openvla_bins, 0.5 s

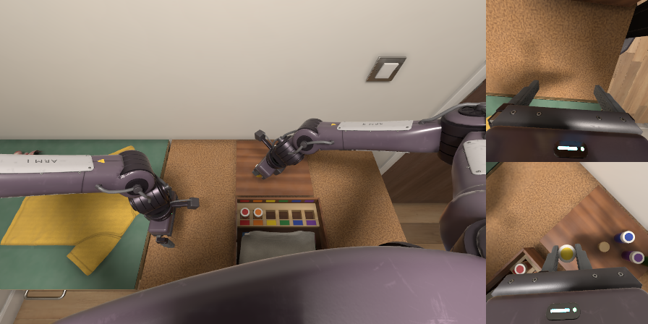R 58 24 791, -34 27 90, 62 -66 43, 31. L -209 188 667, 0 54 84, 0 84 -54, 110. Base. Camera 800, 0 -54 -84

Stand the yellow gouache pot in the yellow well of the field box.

146 174 100 129 90 69 66 128 128 128 128 128 128 255 128 128 128
